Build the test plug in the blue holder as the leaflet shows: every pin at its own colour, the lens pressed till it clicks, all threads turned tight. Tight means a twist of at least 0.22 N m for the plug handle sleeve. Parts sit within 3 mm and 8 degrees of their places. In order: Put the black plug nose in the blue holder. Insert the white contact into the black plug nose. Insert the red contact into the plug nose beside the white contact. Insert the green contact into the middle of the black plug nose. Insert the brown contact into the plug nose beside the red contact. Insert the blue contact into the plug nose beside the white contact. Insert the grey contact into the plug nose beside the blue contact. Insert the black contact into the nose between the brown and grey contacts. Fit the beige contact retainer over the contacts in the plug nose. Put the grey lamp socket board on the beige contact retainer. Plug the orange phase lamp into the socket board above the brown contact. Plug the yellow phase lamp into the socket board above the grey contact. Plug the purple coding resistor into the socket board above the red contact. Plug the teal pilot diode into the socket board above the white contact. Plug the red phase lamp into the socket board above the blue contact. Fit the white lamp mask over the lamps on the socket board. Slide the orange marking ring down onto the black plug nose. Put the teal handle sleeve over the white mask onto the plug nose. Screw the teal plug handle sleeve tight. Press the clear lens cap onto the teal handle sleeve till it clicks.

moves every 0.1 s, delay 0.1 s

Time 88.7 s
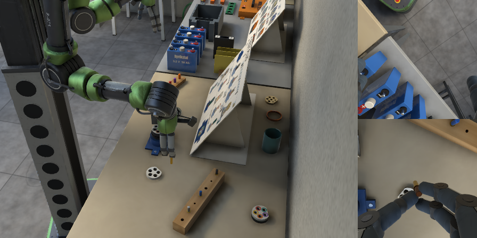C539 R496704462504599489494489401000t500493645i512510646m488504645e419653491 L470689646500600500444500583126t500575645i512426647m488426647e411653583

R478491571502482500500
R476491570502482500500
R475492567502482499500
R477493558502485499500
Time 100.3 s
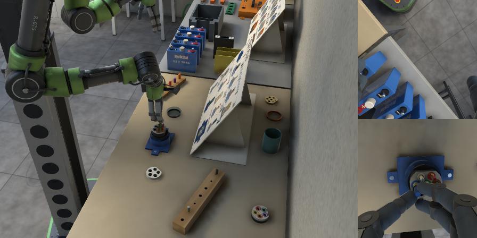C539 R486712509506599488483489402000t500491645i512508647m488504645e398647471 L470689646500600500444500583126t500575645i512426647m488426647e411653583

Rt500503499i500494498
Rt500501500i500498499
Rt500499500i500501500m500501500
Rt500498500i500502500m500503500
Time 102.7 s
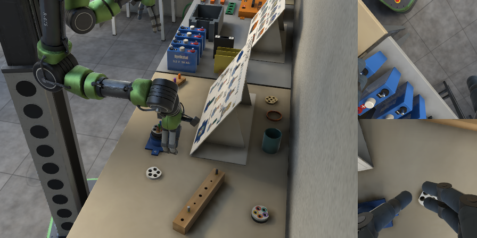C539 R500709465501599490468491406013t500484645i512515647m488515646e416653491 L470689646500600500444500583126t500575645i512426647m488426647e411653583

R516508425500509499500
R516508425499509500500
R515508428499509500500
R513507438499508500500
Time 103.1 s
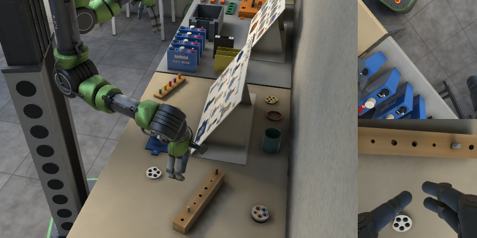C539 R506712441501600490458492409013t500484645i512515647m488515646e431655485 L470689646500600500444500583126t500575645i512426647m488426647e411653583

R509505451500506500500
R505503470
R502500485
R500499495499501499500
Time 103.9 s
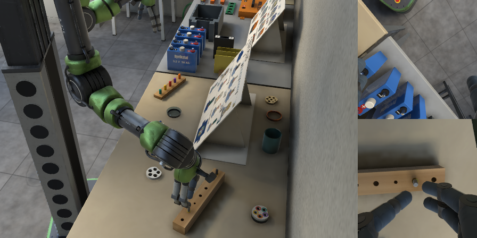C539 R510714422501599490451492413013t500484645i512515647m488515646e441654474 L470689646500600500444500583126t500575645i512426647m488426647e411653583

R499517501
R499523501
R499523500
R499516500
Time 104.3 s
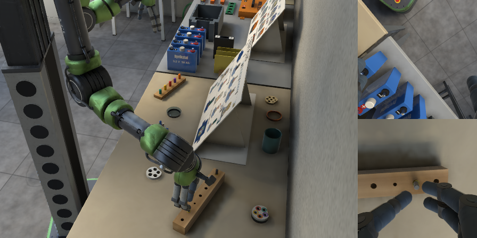C539 R510718422501599490451492413013t500484645i512515647m488515646e441654474 L470689646500600500444500583126t500575645i512426647m488426647e411653583

R499509500
hold
hold
hold
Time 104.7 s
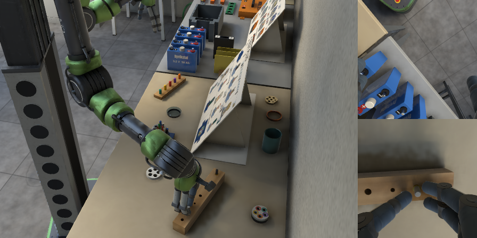C539 R510722422501599490451491413013t500484645i512515647m488515646e441654474 L470689646500600500444500583126t500575645i512426647m488426647e411653583

hold
Rt500505500i500494500m500496500
hold
Rt500505500i500494500m500496500
Rt500505500i500494499m500495500
Rt500505500i500494499
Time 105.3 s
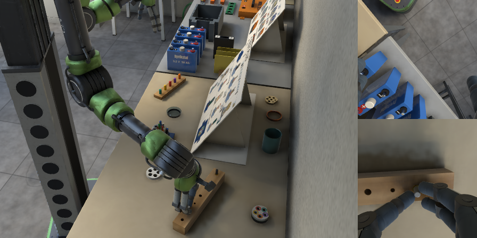C539 R510722422501599490451491413005t500489645i512510647m488511646e441654474 L470689646500600500444500583126t500575645i512426647m488426647e411653583

Rt500499500i500499499m500495500
Rt500499499m500495500
Rt500505498i500496498m500499499
Rt500509497i500494498m500498498
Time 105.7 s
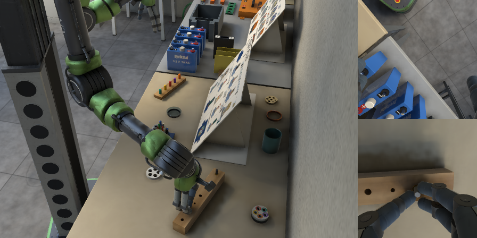C539 R510722422501599490451491413001t500489646i512509647m488506647e441654474 L470689646500600500444500583126t500575645i512426647m488426647e411653583

Rt500509497i500493498m500498498
R499494500
R499484500t500505498i500491497m500499500
R499475501
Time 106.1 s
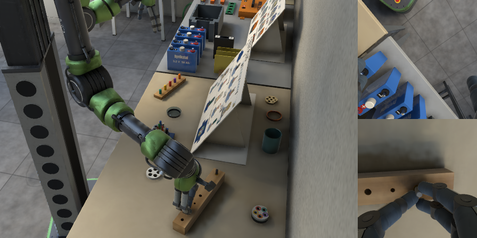C539 R510722422501599490451491413000t500493645i512510647m488504645e441654474 L470689646500600500444500583126t500575645i512426647m488426647e411653583

R498469503
R496468513500501501500
R493469530500502501500
R490473548499503502500
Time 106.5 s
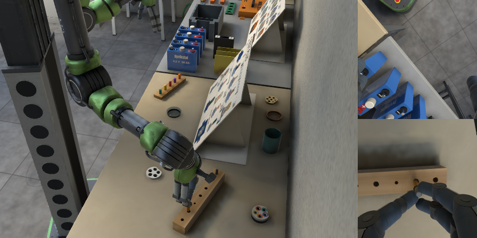C539 R510714423501599490451491413000t500493645i512509647m488504645e440654475 L470689646500600500444500583126t500575645i512426647m488426647e411653583

R486477562499504502500
R484481570499505502500
R483484574499506502500
R482486575500506502500
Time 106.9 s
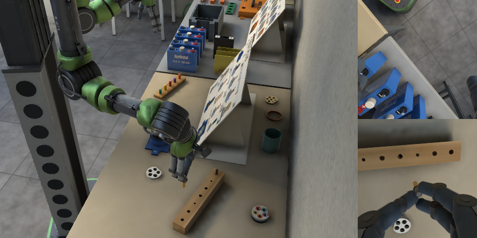C539 R506706441498599488447489416000t500493645i512509647m488504645e430655485 L470689646500600500444500583126t500575645i512426647m488426647e411653583

R481487574500506502500
R479488573500506501500
R477489573500506500500
R474491572500506499500
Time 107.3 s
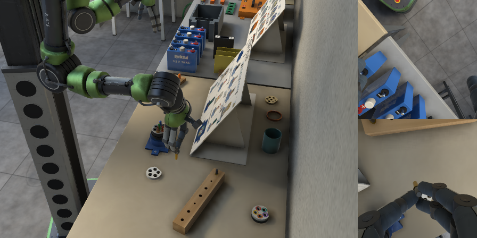C539 R501702465495599487442486420000t500493645i512509647m488504645e414652490 L470689646500600500444500583126t500575645i512426647m488426647e411653583

R471493572501507499500
R469495570502507498500
R467497569503507497500
R469500562503506496500
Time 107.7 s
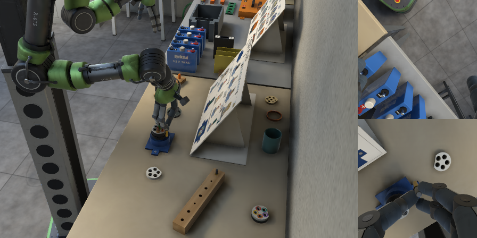C539 R493699488494599487436486424000t500493645i512509647m488504645e399648483 L470689646500600500444500583126t500575645i512426647m488426647e411653583

R474503552503505496500
R482503536502504497500
R490503521
Rt500504499i500490496
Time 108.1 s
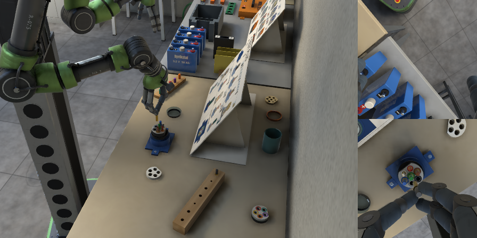C539 R484699506498599489431490428000t500493645i512509647m488504645e394645467 L470689646500600500444500583126t500575645i512426647m488426647e411653583

hold
R499500501501500500500
hold
hold
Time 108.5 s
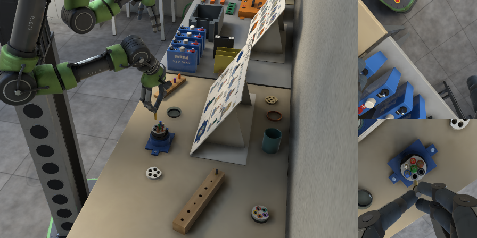C539 R483700509498599490430491429000t500492646i512508647m488504645e394644464 L470689646500600500444500583126t500575645i512426647m488426647e411653583

R500505499500500500500
R500511499
R500516499499500500500
R500518499
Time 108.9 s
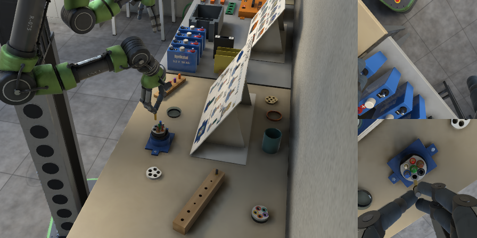C539 R483701509498600490430492429000t500492646i512508647m488504645e394644464 L470689646500600500444500583126t500575645i512426647m488426647e411653583

R499518499
R499517500
R499516500
R499516500
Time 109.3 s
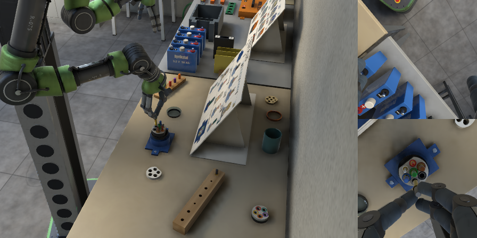C539 R483707508498599490430491429000t500492646i512508647m488504645e394644464 L470689646500600500444500583126t500575645i512426647m488426647e411653583

R500515500
R500515500
R500513500
R499511500
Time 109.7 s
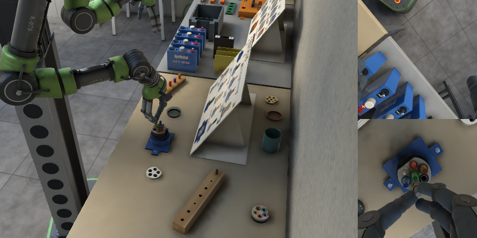C539 R483712508498599490430491429000t500492646i512508647m488504645e395645465 L470689646500600500444500583126t500575645i512426647m488426647e411653583

R499507500
hold
hold
hold
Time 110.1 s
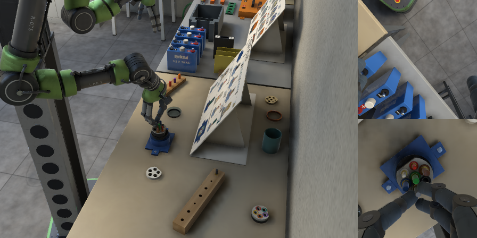C539 R483715508498599490430491429000t500492646i512508647m488504645e395645465 L470689646500600500444500583126t500575645i512426647m488426647e411653583

R500500499
hold
hold
hold
Rt500503499i500496498
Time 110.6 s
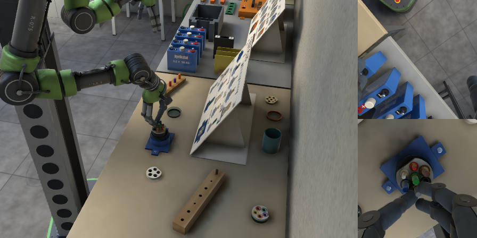C539 R483715508498599490430491429000t500492646i512508647m488504645e395645465 L470689646500600500444500583126t500575645i512426647m488426647e411653583

Rt500501500i500499500
Rt500498500i500502500m500502500
Rt500497500i500503500m500503500
Rt500496499i500503499m500505500
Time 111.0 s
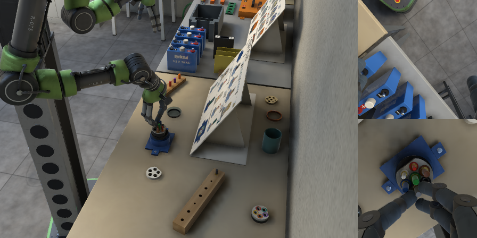C539 R483715508498599490430491429000t500491646i512510648m488504645e395645465 L470689646500600500444500583126t500575645i512426647m488426647e411653583

Rt500493500i500506500m500508501
Ri500504499m500507501
Rt500497500m500506501
hold
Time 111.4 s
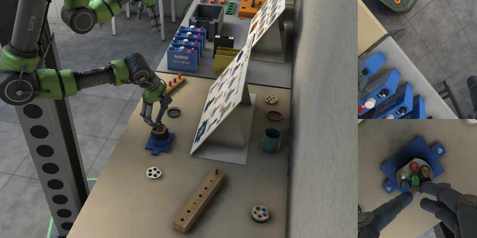C539 R483715508498599490430491429011t500484646i512515647m488511646e395645465 L470689646500600500444500583126t500575645i512426647m488426647e411653583

hold
R499495500
R499485500
R503478494
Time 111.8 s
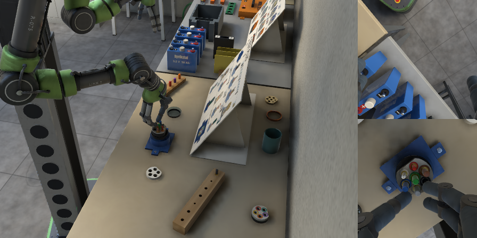C539 R483714508498599490430491429014t500484646i512515646m488514646e395645465 L470689646500600500444500583126t500575645i512426647m488426647e411653583

R511476483500501500500
R520480468500503500500
R530487454501505500500
R537494444501505499500
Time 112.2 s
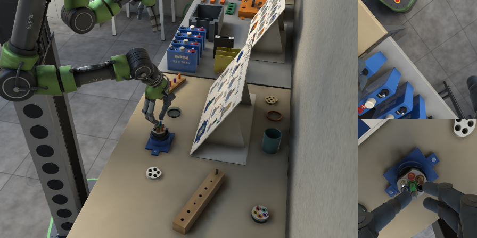C539 R487707502497599490429491430014t500484646i512515646m488514646e393645469 L470689646500600500444500583126t500575645i512426647m488426647e411653583

R541499439501506499500
R543503437501506499500
R544505437501506499500
R546507439501505499500
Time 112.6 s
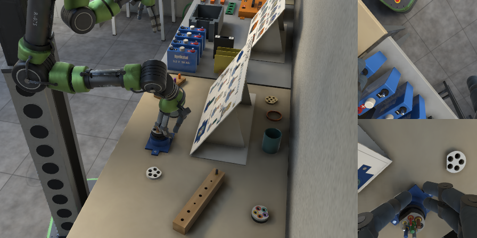C539 R500707483497600492425493435014t500484646i512515646m488514646e401649486 L470689646500600500444500583126t500575645i512426647m488426647e411653583

R549508442500505499500
R553510450499505500500
R559511459498505501500
R557511471498504501500
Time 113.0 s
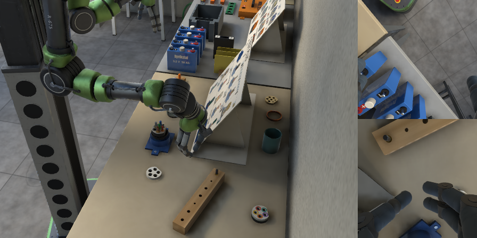C539 R516710465497600493421494439014t500484646i512515646m488514646e420654487 L470689646500600500444500583126t500575645i512426647m488426647e411653583

R550510481498503501500
R536507490
R520503496
hold
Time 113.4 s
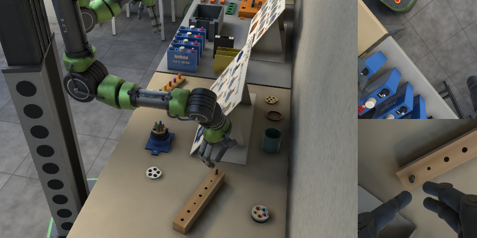C539 R532714459495600491419491442014t500484646i512515646m488514646e437654481 L470689646500600500444500583126t500575645i512426647m488426647e411653583

hold
hold
hold
R500509500499500500500
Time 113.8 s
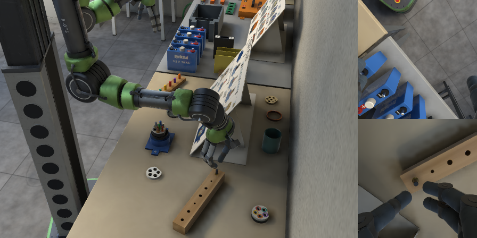C539 R533714459496600491419491442014t500484646i512515646m488514646e439654481 L470689646500600500444500583126t500575645i512426647m488426647e411653583

R500518500
R499523500
R498523500
R498516500
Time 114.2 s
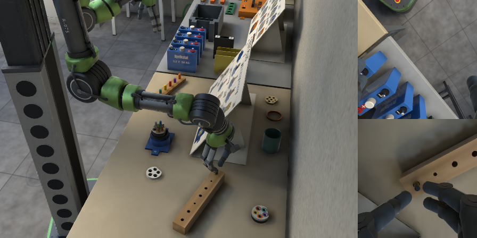C539 R533719459496599490419491442014t500484646i512515646m488514646e440654481 L470689646500600500444500583126t500575645i512426647m488426647e411653583

hold
hold
hold
hold
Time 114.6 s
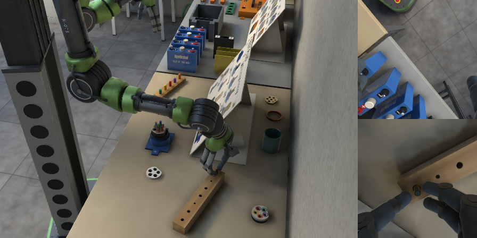C539 R533722459496599490419491442014t500484646i512515646m488514646e440654481 L470689646500600500444500583126t500575645i512426647m488426647e411653583

Rt500505500i500496500m500497500
Ri500495500m500496500
Rt500505500
Rt500506500i500495500m500496500
Rt500505500i500495500m500496500
Rt500503500i500498500m500496500
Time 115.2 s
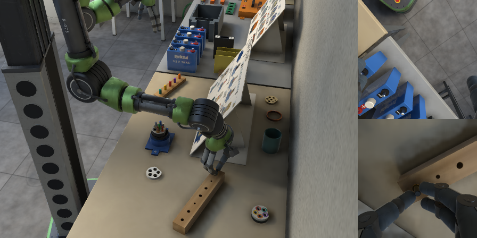C539 R533722459496599490419491442004t500490646i512511647m488511646e440654481 L470689646500600500444500583126t500575645i512426647m488426647e411653583

Rt500500499i500500499m500496500
Ri500500499m500496500
Rt500505498i500495498m500499499
Rt500509497i500493498m500498498
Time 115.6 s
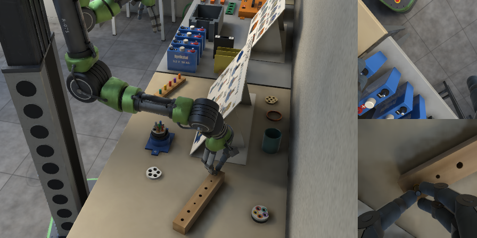C539 R533722459496599490419491442001t500491646i512511647m488506646e440654481 L470689646500600500444500583126t500575645i512426647m488426647e411653583

R499498500i500493498
R499489500i500492498
R499479500t500505498i500491497
R497469500
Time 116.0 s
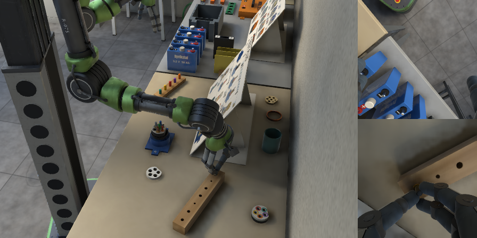C539 R533722459496599490419491442000t500494645i512511647m488505645e440654481 L470689646500600500444500583126t500575645i512426647m488426647e411653583

R492464501
R475464506501500499500
R457466513502500499500
R444471525502499499500
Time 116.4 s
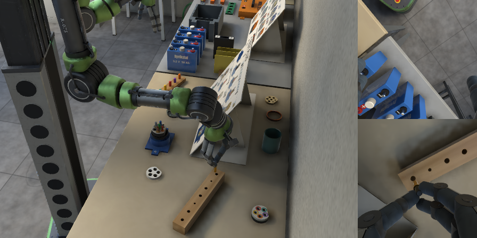C539 R531711459496599490419491442000t500494645i512511647m488505645e437655482 L470689646500600500444500583126t500575645i512426647m488426647e411653583

R438475537501498499500
R439480548500497500500
R442484554500497501500
R445487558500497501500
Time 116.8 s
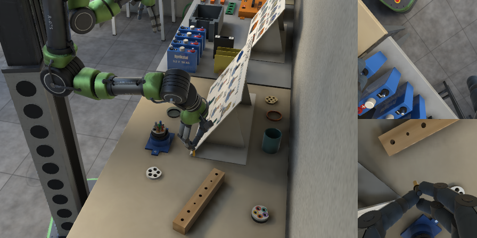C539 R512703470498600492420493440000t500494645i512511647m488505645e417653487 L470689646500600500444500583126t500575645i512426647m488426647e411653583

R446490559500497501500
R447493560500497501500
R449496559500497501500
R456500551500497500500
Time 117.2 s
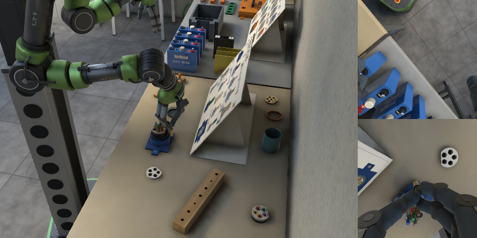C539 R495699489497600491422492438000t500494645i512511647m488505645e397647483 L470689646500600500444500583126t500575645i512426647m488426647e411653583

R465502540500497500500
R478503525
R489502513
hold
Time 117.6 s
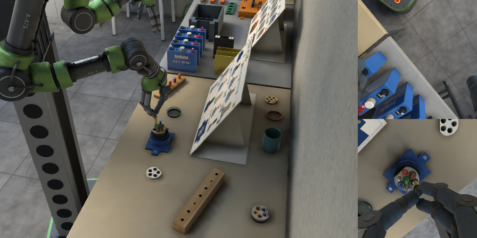C539 R483699503497599490424491435000t500494645i512511647m488505645e391643467 L469689646500600500444500583126t500575645i512426647m488426647e411653583

hold
R499500501501500500500
hold
hold
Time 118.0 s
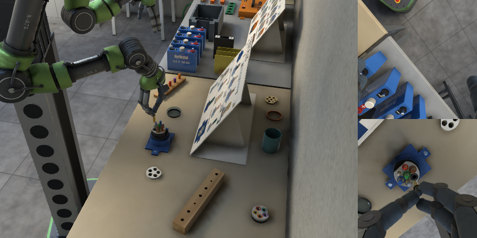C539 R482700505497599490424491435000t500494645i512511647m488505645e391643465 L470689646500600500444500583126t500575645i512426647m488426647e411653583

hold
R500505500497500501500
R501511501494500501500
R501516501494500501500
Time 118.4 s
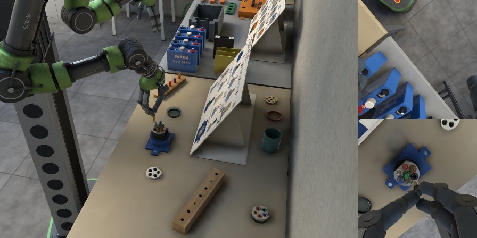C539 R482700505497599490424491435000t500494645i512511647m488505645e391643465 L470689646500600500444500583126t500575645i512426647m488426647e411653583

R500518501495500500500
R500517501
R500515500t500504499i500490496
R500514500
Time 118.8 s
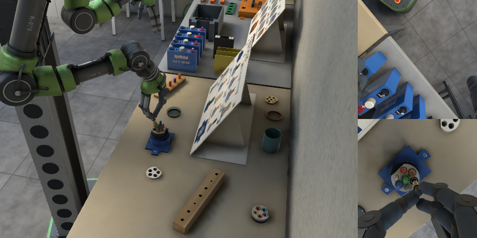C539 R482706505496599484424487436000t500494645i512511647m488505645e395644463 L470689646500600500444500583126t500575645i512426647m488426647e411653583

R499513500
R499511500
R499509500
R500506500
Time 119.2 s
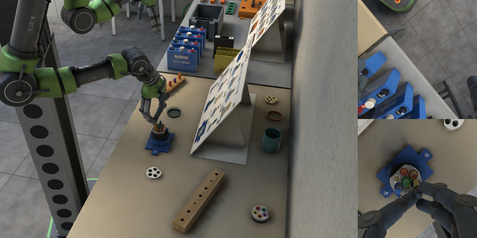C539 R482710505496599484424487436000t500493646i512510647m488505645e395644463 L470689646500600500444500583126t500575645i512426647m488426647e411653583

hold
hold
hold
R499498498
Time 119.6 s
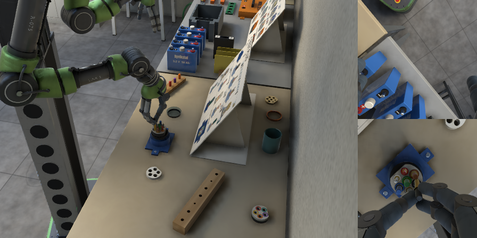C539 R482710505497599484424487436000t500493646i512510647m488505645e395644463 L469689646500600500444500583126t500575645i512426647m488426647e411653583

R499492498
R499487498
R500482499
R499480500
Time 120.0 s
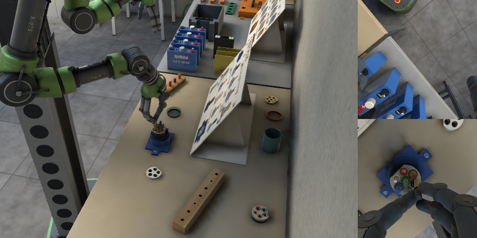C539 R482708505496599484424487436000t500493646i512510647m488505645e395644463 L470689646500600500444500583126t500575645i512426647m488426647e411653583

R499482500
R499487500
R500493500
hold
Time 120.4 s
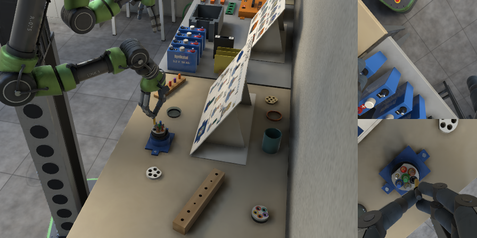C539 R482703505497599484424487436000t500493646i512510647m488505645e394644463 L470689646500600500444500583126t500575645i512426647m488426647e411653583

Rt500506497i500492497
hold
hold
R499503499505500501500
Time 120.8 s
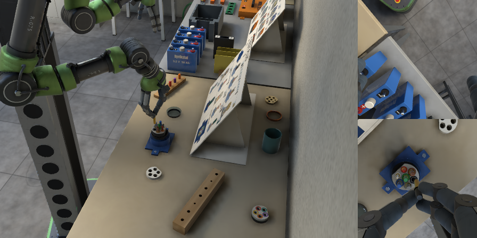C539 R482702505496599484424487436000t500493646i512510647m488505645e395644463 L470689646500600500444500583126t500575645i512426647m488426647e411653583

R500506498510500503500
R499509498512500503500
R500510498511501502500
R500511499508501501500
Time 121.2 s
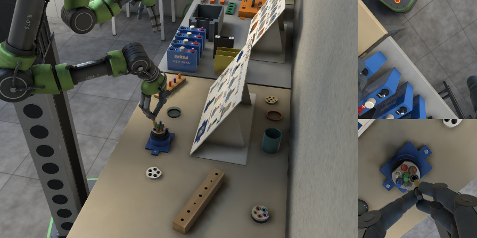C539 R482705505494600493425491435000t500493645i512510647m488505645e392644467 L470689646500600500444500583126t500575645i512426647m488426647e411653583

R500512499505501501500
R499513499503500501500
R500513499
R500512499
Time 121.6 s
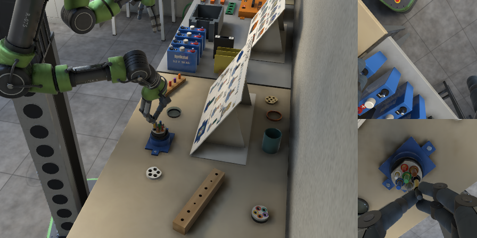C539 R482708505493600499424494435000t500493645i512510647m488505645e390644471 L470689646500600500444500583126t500575645i512426647m488426647e411653583

R500510500
R499507500
hold
hold
